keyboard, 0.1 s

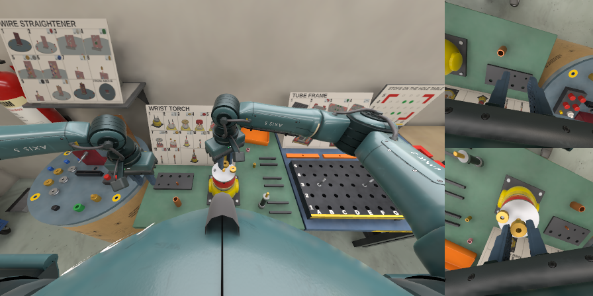R 9 412 293, 0 100 -1, -83 0 -57, 25. L -242 425 233, 0 100 0, -100 0 -1, 30. Base. Head 0 49. Camera 644, 0 75 66, 100 0 0

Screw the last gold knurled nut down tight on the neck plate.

R> a13 f5 w4 q3 x25
